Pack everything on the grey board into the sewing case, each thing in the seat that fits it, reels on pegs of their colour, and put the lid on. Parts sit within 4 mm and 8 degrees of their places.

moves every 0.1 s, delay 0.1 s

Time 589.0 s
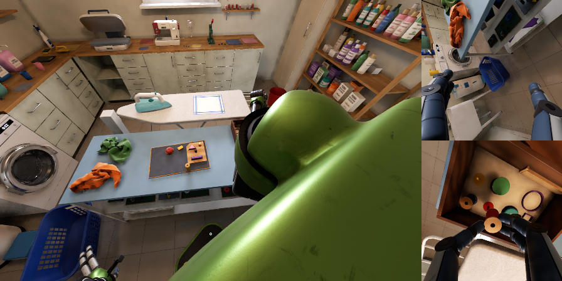C552 R590681445499600498419498441022t500480645i512520646m488519646e552621352 L400675243441569542556572459126t500575645i512426647m488426647e489647177 E452552

R504516500
R501509499
R500504499
hold
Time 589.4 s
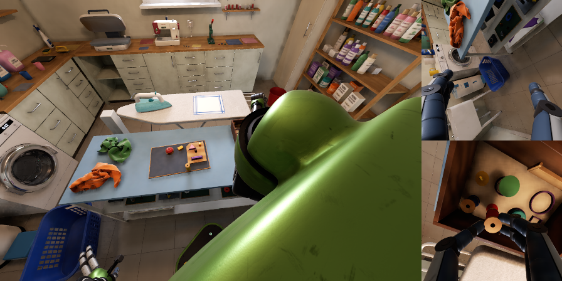C552 R592687446499600499419498441022t500480645i512520646m488519646e554618354 L400675243441569542556572459126t500575645i512426647m488426647e489647177 E452552

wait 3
R500499498
hold
R499498497
hold
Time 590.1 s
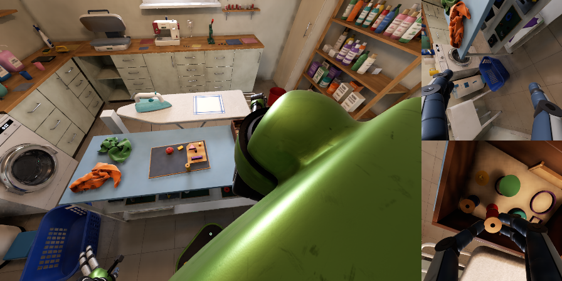C552 R592687446499600499419498441022t500480645i512520646m488519646e554618354 L400675243441569542556572459126t500575645i512426647m488426647e489647177 E452552

hold
hold
R500499498
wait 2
R500503499
R500507499501500499500
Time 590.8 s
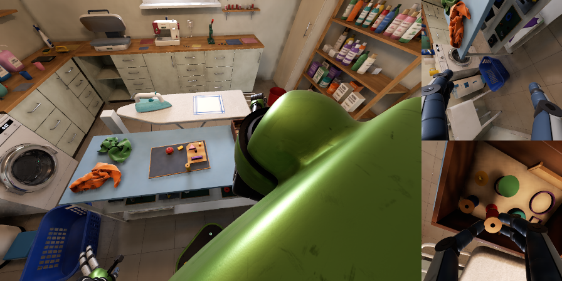C552 R591687446499600499419498441022t500480645i512520646m488519646e553619354 L400675243441569542556572459126t500575645i512426647m488426647e489647177 E452552

R500513499
R500517499m500497500
R500519499
R500518499
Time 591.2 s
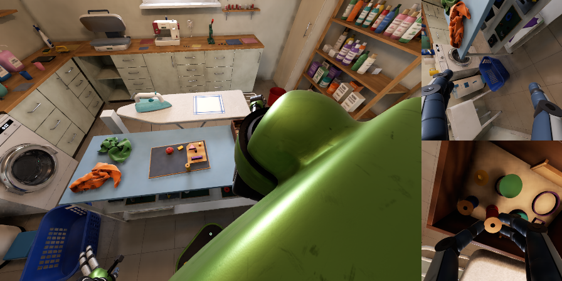C552 R591690446499600500419499441022t500480645i512520646m488519646e553618354 L400675243441569542556572459126t500575645i512426647m488426647e489647177 E452552

R500513499
R500508498
hold
hold
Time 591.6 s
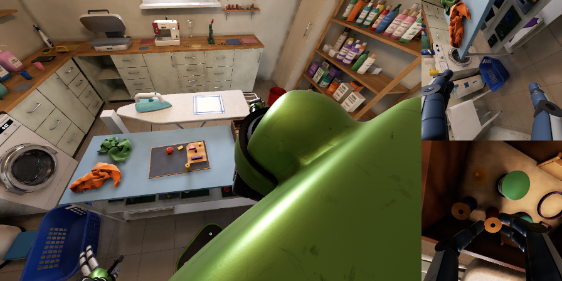C552 R591695446499600500419499441022t500480645i512520647m488520647e554616356 L400675243441569542556572459126t500575645i512426647m488426647e489647177 E452552

hold
hold
Rt500503499m500497499
Rt500501500i500499500m500499500
Rt500499500i500501500m500501500
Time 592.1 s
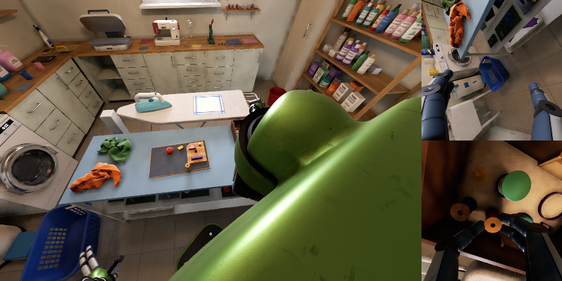C552 R592696446500600500419500441022t500480645i512520647m488520647e554616356 L400675243441569542556572459126t500575645i512426647m488426647e489647177 E452552

Rt500498500i500502500m500503500
Rt500497500i500504500m500504500
Rt500496500i500504500m500504500
Rm500504500
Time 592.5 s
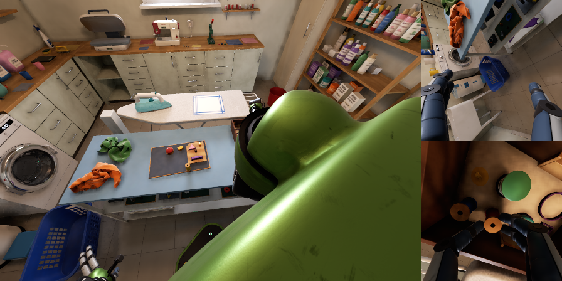C552 R592696446500600500419500441026t500478645i512522647m488522647e554616356 L400675243441569542556572459126t500575645i512426647m488426647e489647177 E452552

Rm500502500
R500497499501500500500t500496500i500503500m500503500
R498487498503501499500t500493500i500506500m500506500
R495475497507503498500i500506500
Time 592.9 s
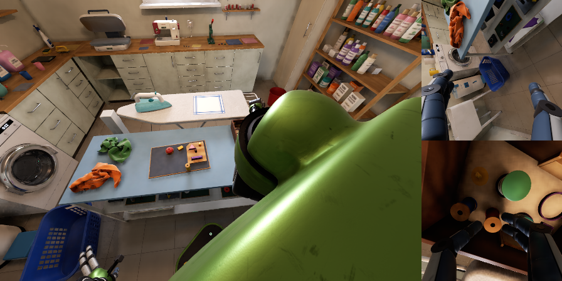C552 R592696446500600500419500441035t500474645i512526647m488526647e554616356 L400675243441569542556572459126t500575645i512426647m488426647e489647177 E452552

R486464493513509497500
R476458488519514496500
R466458483525520496500
R457463480531525498500
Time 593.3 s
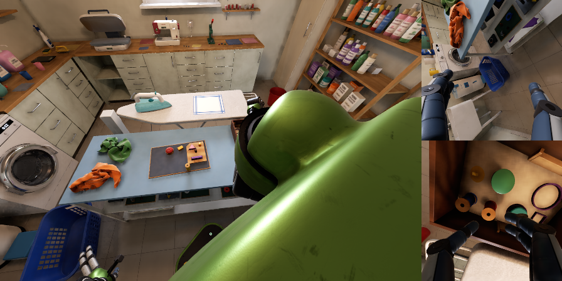C552 R587686445504599513414510449045t500468645i512531647m488531647e549628347 L399675243441569542556572459126t500575645i512426647m488426647e489647177 E452552

R450470477534529502500
R445477476535532507500
R440482475532534513500
R435487474529536519500
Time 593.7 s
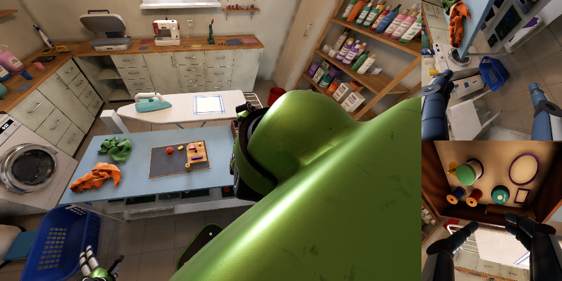C552 R573677440510589544404520482045t500468645i512531647m488531647e540643329 L400676243441569542556572459126t500575645i512426647m488426647e489647178 E452552

R432491473525536525500
R430495473521535530500
R430497473518534534500
R429498473515532537500
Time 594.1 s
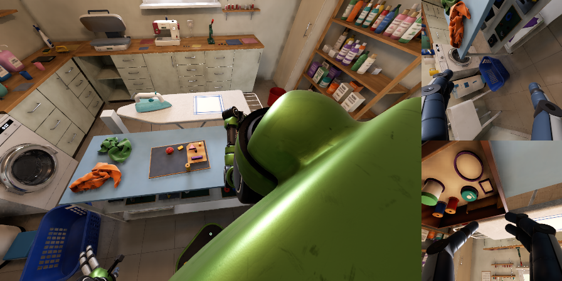C552 R553674433509578562402495520046t500468645i512531647m488531647e532649318 L400676243441569542556572459126t500575645i512426647m488426647e489647177 E452552

R429499473512531539500
R430500473508529541500
R430500474505528542500
R430500474501527543500
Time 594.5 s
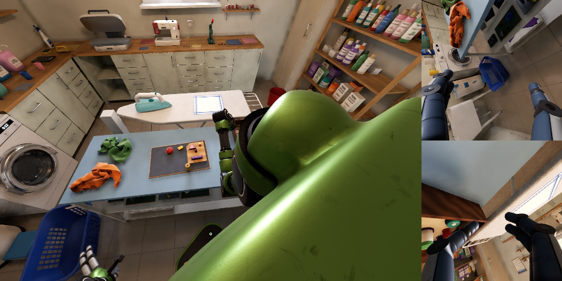C552 R531674425501570571423455546046t500468645i512531647m488531647e529651312 L400676243441569542556572459126t500575645i512426647m488426647e489647178 E452552

R430500474498527544500
R430499474495526544500
R431499474492525545500
R431499474489524545500
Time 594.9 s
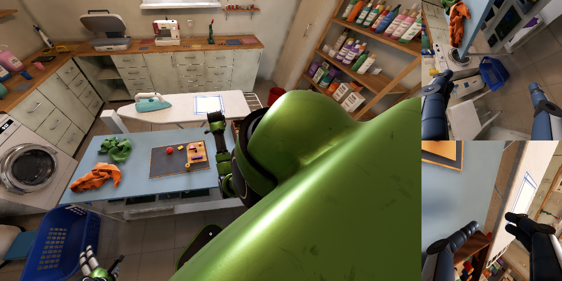C552 R510674418490569572465430562046t500468645i512531647m488531647e527651309 L400676243441569542556572459126t500575645i512426647m488426647e490647178 E452552

R431499474487524544500
R431500474485524543500
R431502475482524542500
R431504475480525541500
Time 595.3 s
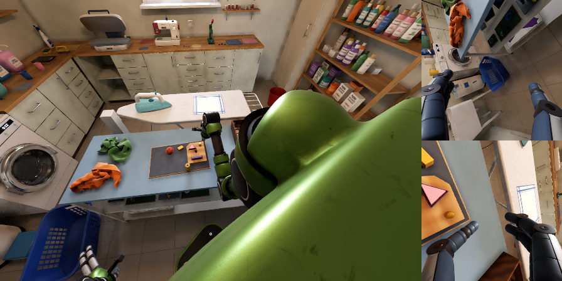C552 R489674411477569568515433573046t500468645i512531647m488531647e526652307 L400676243441569542556572459126t500575645i512426647m488426647e489647178 E452552

R433506476475525536500
R438508478469525528500
R444511482464524518500
R449514485459523508500
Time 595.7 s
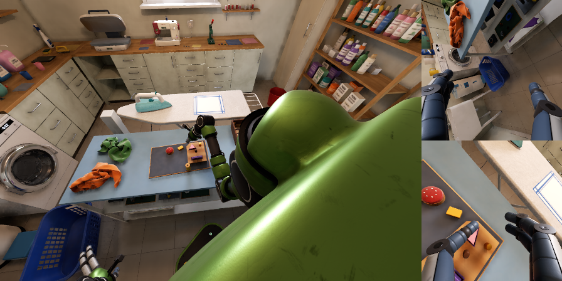C552 R469676404468576557554465577046t500468645i512531647m488531647e524652307 L400676243441569542556572459126t500575645i512426647m488426647e489647178 E452552

R454520487458522500500
R458525488458521494500
R466530490463518489500
R475533492468514487500
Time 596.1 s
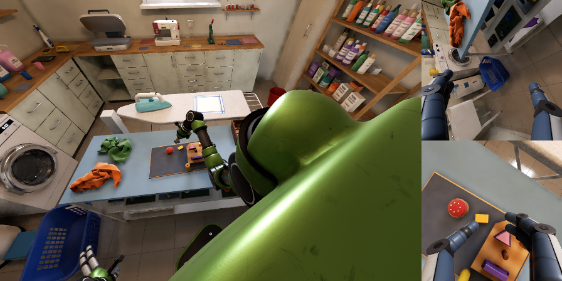C552 R456684400478594527572497570046t500468645i512531647m488531647e517647318 L400676243441569542556572459126t500575645i512426647m488426647e490647177 E452552

R483532495475509487500
R491527497481505489500
R496520498488502492500
R499512499493501495500
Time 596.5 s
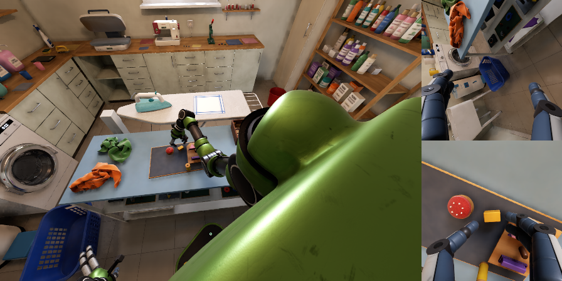C552 R451693398492600502578505562046t500468645i512531647m488531647e509639330 L400676243441569542556572459126t500575645i512426647m488426647e490647177 E452552

R500506499
hold
R500501499499500499500
hold
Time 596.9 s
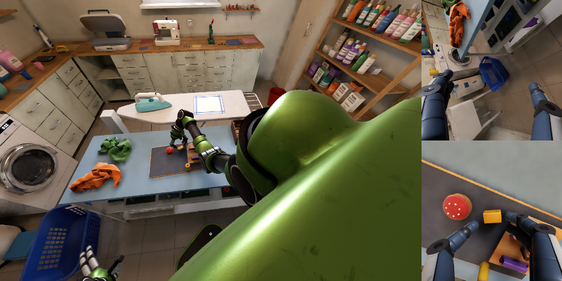C552 R451696398495600497579505561046t500468645i512531647m488531647e507636333 L400675243441569542556572459126t500575645i512426647m488426647e490647177 E452552

hold
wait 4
R501499500
hold
hold
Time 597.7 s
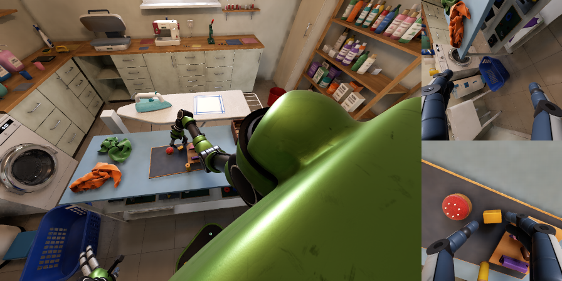C552 R450696398496600497579505561046t500468645i512531647m488531647e506636334 L400676243441569542556572459126t500575645i512426647m488426647e490647177 E452552

hold
hold
R501506499
R501514499
R501519499
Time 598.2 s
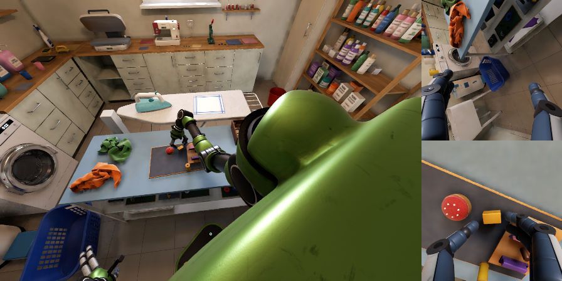C552 R451697398496600497579505561046t500468645i512531647m488531647e506636334 L400676243441569542556572459126t500575645i512426647m488426647e490647177 E452552

R501520499t500504500i500495500m500495499
R501514499t500505500m500494499
R501509499t500505500i500494500
Rt500505500i500494500m500495500
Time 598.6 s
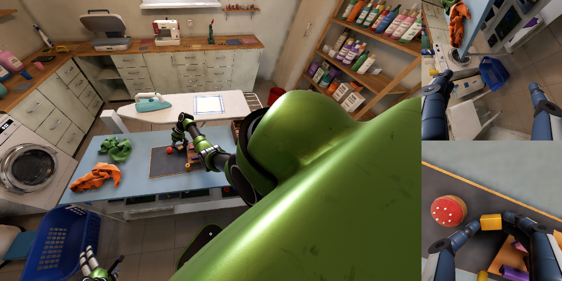C552 R451703398496600496579505561037t500472645i512527647m488526646e506635334 L400676243441569542556572459126t500575645i512426647m488426647e490647177 E452552

Rt500501500i500494500m500495500
Rt500501500i500499500m500499500
Rt500505498i500497498m500498499
Rt500507498i500497498m500498499
Ri500495498m500497499
Ri500495499m500496499
hold
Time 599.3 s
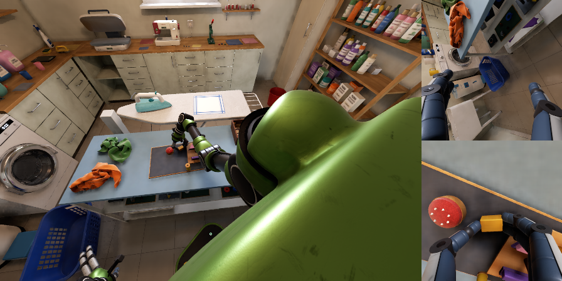C552 R451703398496600497579505561034t500474645i512525646m488525646e506635334 L400676243441569542556572459126t500575645i512426647m488426647e490647177 E452552

R501497500
R502487500500501500500
R505473501500502501500
R513456504500507501500
R524445508500513501500
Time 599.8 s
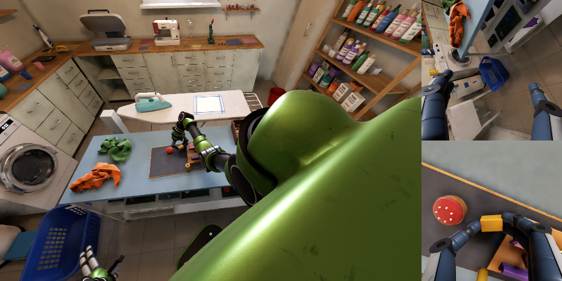C552 R452699398496600497580505560034t500474645i512525646m488525646e506636334 L400676243441569542556572459126t500575645i512426647m488426647e490647177 E452552

R539444513499522502500
R552450517499529503500
R563461521498535503500
R569471524498538503500
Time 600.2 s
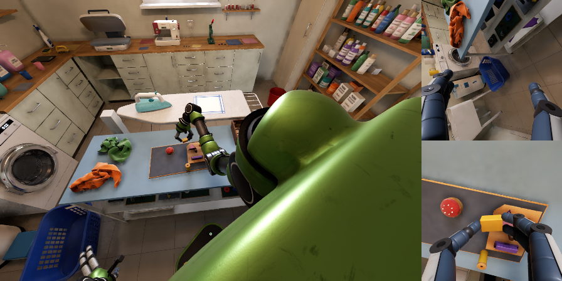C552 R463683403493600498591508541034t500474645i512525646m488525646e512639332 L400676243441569542556572459126t500575645i512426647m488426647e490647177 E452552

R572480526499540504500
R574488526499541504500
R575493526500542504500
R575496526501542504500
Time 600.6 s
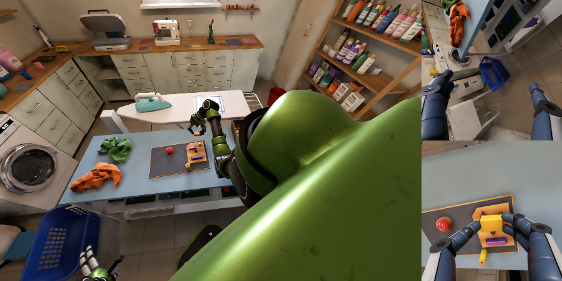C552 R484677411488599500599512501034t500474645i512525646m488525646e523643328 L400675243441569542556572459126t500575645i512426647m488426647e490647177 E452552

R575498526501542503500
R575498526502542503500
R575499526502542503500
R576499526503542503500
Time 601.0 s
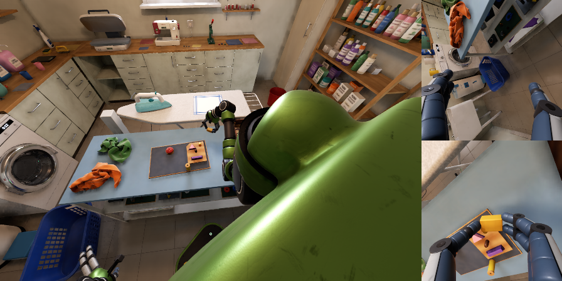C552 R506677419485599506590516458034t500474645i512525646m488525646e531645325 L400675243441569542556572459126t500575645i512426647m488426647e490647177 E452552

R575499526503542503500
R575499526504543502500
R575499526504543502500
R575499526504543501500
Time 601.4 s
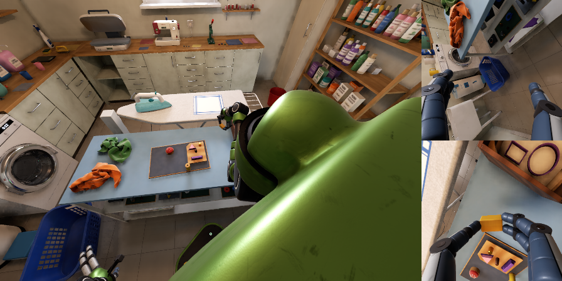C552 R529677428487598515562520424034t500474645i512525646m488525646e537646323 L400675243441569542556572459126t500575645i512426647m488426647e489647177 E452552

R574501526504542501500
R571507525504540500500
R556523520504532500500
R539539513503522499500
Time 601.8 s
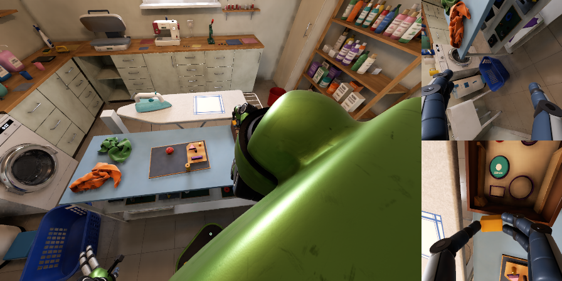C552 R551678436493597522524523406034t500474645i512525646m488525646e541645324 L400675243441569542556572459126t500575645i512426647m488426647e489647178 E452552

R521549506502512499500
R509549502501506499500
R502541500
R500531499
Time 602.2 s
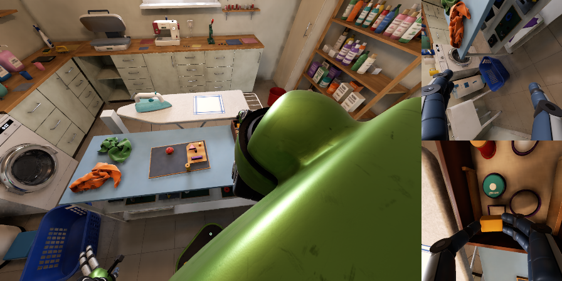C552 R559692439497597525510525404034t500474645i512525646m488525646e542645324 L400675243441569542556572459126t500575645i512426647m488426647e489647177 E452552

R500519499
R500511498
hold
hold
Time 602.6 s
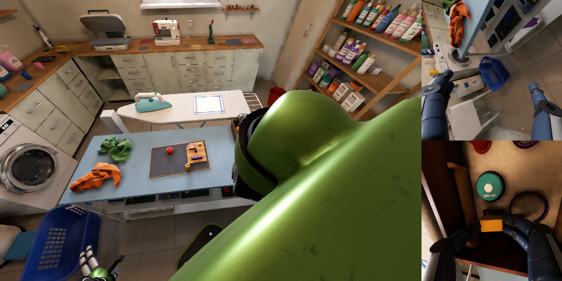C552 R559698439497597525510525404034t500474645i512525646m488525646e542645324 L400675243441569542556572459126t500575645i512426647m488426647e489647177 E452552

R500500499
hold
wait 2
R500501499
R500503498
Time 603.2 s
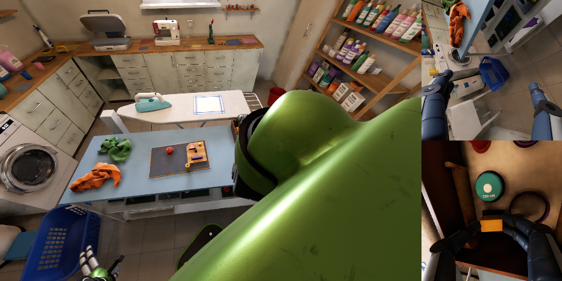C552 R559699439497597525510525404034t500474645i512525646m488525646e542645324 L400675243441569542556572459126t500575645i512426647m488426647e489647177 E452552

R500506498
R500507498t500504499i500497499m500497499
Rt500501500i500499500m500499500
R500503499t500499500i500501500m500501500
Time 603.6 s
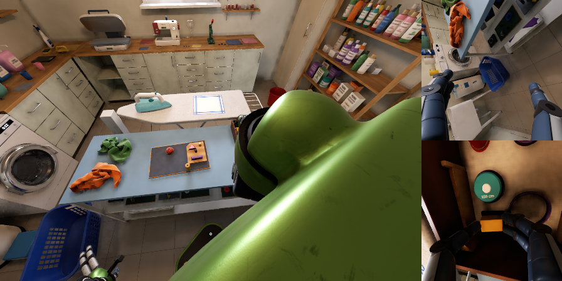C552 R559701439497597525510525404035t500473645i512525646m488525646e542645324 L400675243441569542556572459126t500575645i512426647m488426647e489647177 E452552

Rt500498500i500502500m500502500
Rt500497500i500503500m500504500
Rt500497500i500504500
hold
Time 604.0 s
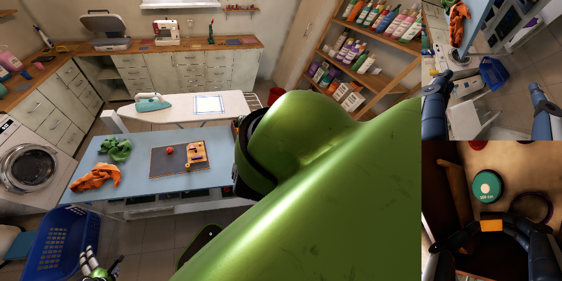C552 R559702439497597525510525404038t500471645i512527646m488527646e542645324 L400675243441569542556572459126t500575645i512426647m488426647e489647177 E452552

hold
Ri500503500
R500499498i500504500
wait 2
Ri500504501
R500497499
R500486499i500504501
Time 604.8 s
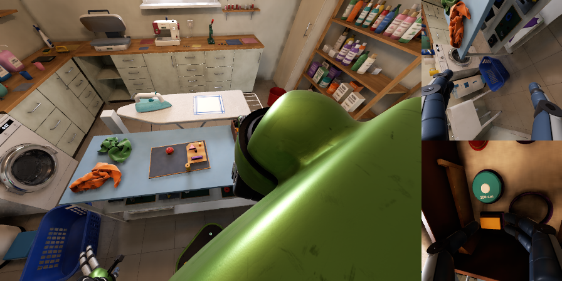C552 R559702439497597525510525404043t500469645i512529646m488529646e542645324 L400675243441569542556572459126t500575645i512426647m488426647e489647177 E452552

R500472499t500496500i500509501m500504500
R499452498t500488500i500514500m500512500
R495439497500499501500i500510500
R479441491499496501500i500505500
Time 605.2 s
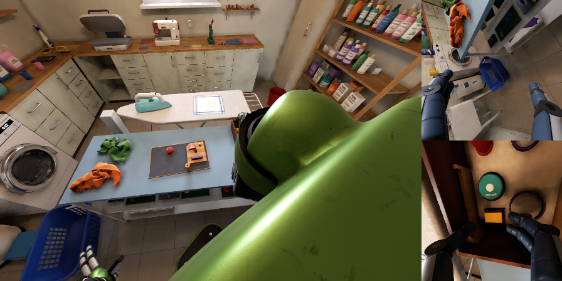C552 R559693439497597525510525404057t500463645i512539647m488535646e542645323 L400675243441569542556572459126t500575645i512426647m488426647e489647177 E452552

R461452485497492501500
R443470478496489501500
R433484474495487501500
R427493472495486502500
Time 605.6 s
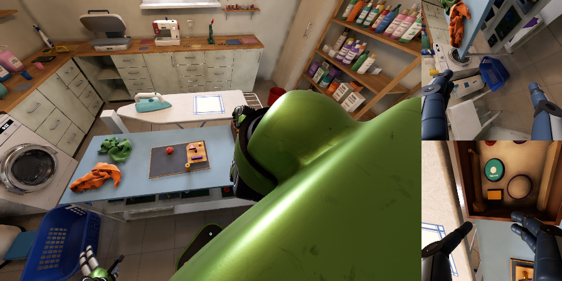C552 R547680435495597523517523404066t500458645i512541647m488541646e540646322 L400675243441569542556572459126t500575645i512426647m488426647e489647178 E452552

R426497471495486502500
R425498471495486502500
R425499471495485501500
R425499471495485501500
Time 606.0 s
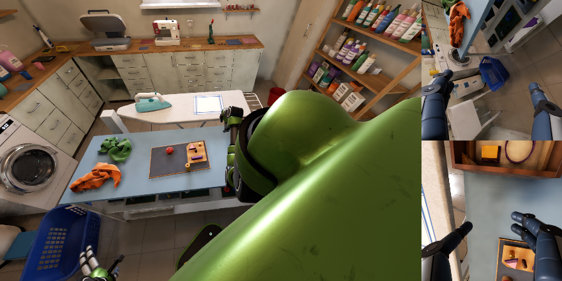C552 R525679426491598517531519407067t500458645i512541647m488541646e534649318 L400675243441569542556572459126t500575645i512426647m488426647e489647177 E452552

R425499471495485501500
R425499471495486501500
R424499471495486501500
R424499471495486500500
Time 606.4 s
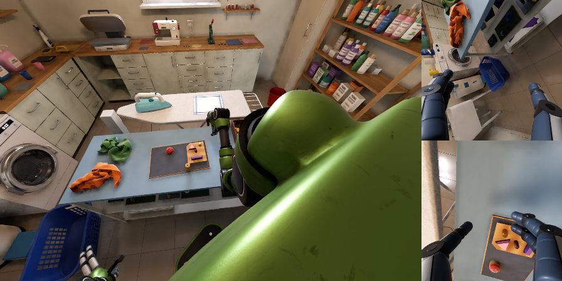C552 R502679418488599510545514412067t500458645i512541647m488541646e529650315 L400676243441569542556572459126t500575645i512426647m488426647e489647177 E452552

R424499471495485500500
R425498471495485500500
R425499471495485500500
R425499471495485500500
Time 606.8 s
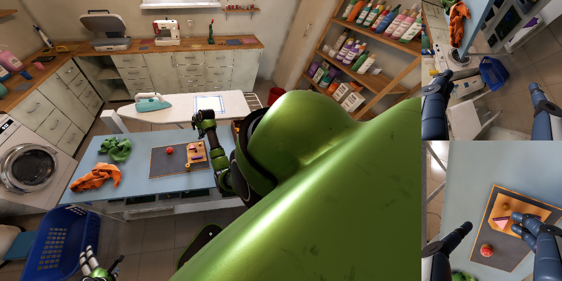C552 R479679409488599503558509419067t500458645i512541647m488541646e523649315 L400676243441569542556572459126t500575645i512426647m488426647e490647178 E452552

R424501471495485500500
R424504471495485500500
R425507471495486499500
R428512472496486499500
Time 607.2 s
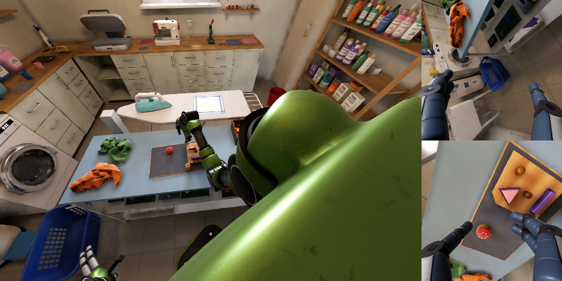C552 R456680401489599496570505428067t500458645i512541647m488541646e515647317 L400676243441569542556572459126t500575645i512426647m488426647e490647177 E452552

R433517474496487499500
R445524479497489499500
R459528484498492500500
R476528490
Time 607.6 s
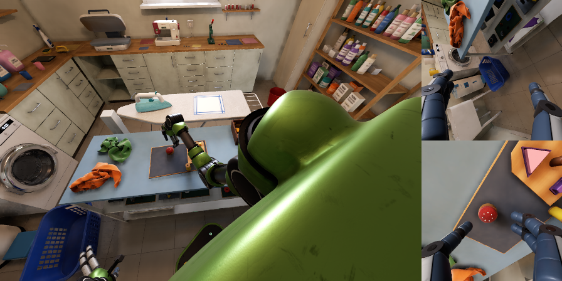C552 R437685394492599490579500438067t500458645i512541647m488541646e507644319 L400676243441569542556572459126t500575645i512426647m488426647e490647177 E452552

R488524494
R496517497
R499510499
R500505499500500500500
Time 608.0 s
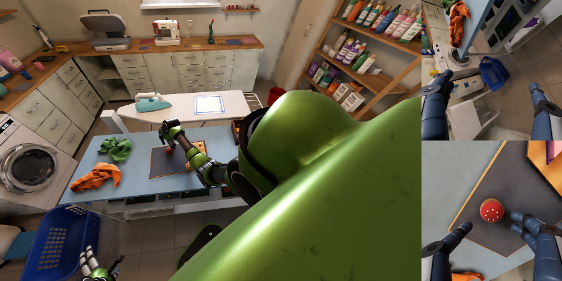C552 R432692392492599489580500440067t500458645i512541647m488541646e504643319 L400676243441569542556572459126t500575645i512426647m488426647e490647177 E452552

hold
hold
hold
R501507500
R501514500
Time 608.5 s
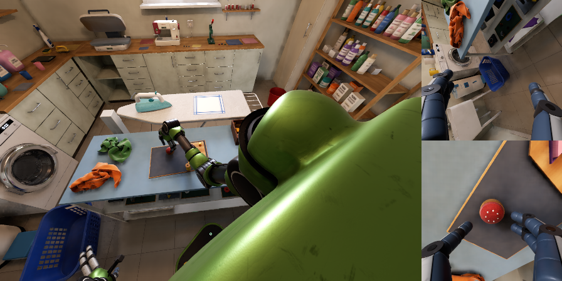C552 R432694392492599489580500440067t500458645i512541647m488541646e504643319 L400676243441569542556572459126t500575645i512426647m488426647e490647177 E452552

R501521500
R501523500t500504500i500496500m500496500
R501522500t500512500i500488500m500488500
R501520499t500512500
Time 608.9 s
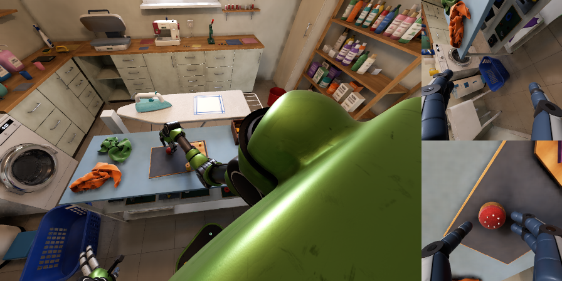C552 R432699392492599489580500440066t500458645i512541647m488541646e504643319 L400676243441569542556572459126t500575645i512426647m488426647e490647177 E452552

R501514499t500502500i500498500m500498500
Rt500505499i500497499m500497499
Ri500496499m500496499
Rt500507499i500495499m500494499
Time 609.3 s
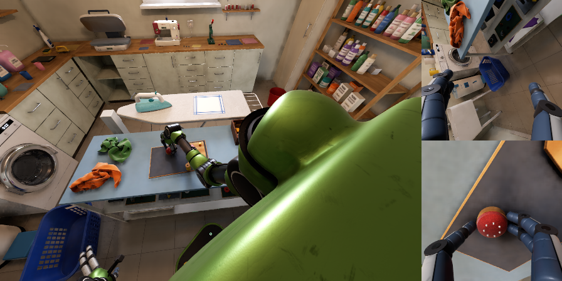C552 R432704392492599489580500440052t500465645i512534647m488534646e504643320 L400676243441569542556572459126t500575645i512426647m488426647e490647178 E452552

Ri500495499
hold
Rt500506499
hold
R501498499
R502488500
R504475500
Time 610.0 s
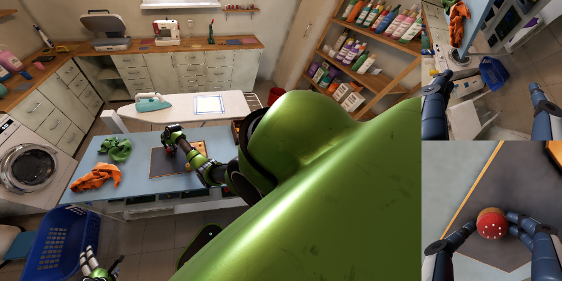C552 R432704392492599489580500440050t500466645i512533646m488534646e504643320 L400676243441569542556572459126t500575645i512426647m488426647e490647178 E452552

R512457503
R522447505500499501500
R537444508
R550449511499498501500
